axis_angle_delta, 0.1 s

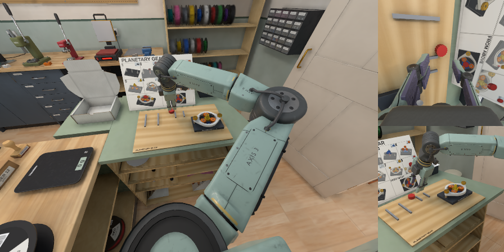R 807 -70 103, 44 -5 -90, 90 -5 44, 45. Camera 235 -20 491, 69 -18 -70, -25 -97 0

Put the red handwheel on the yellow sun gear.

position: 0.2 0.5 0.0; rotation: 0.19 -0.92 0.34 0.5
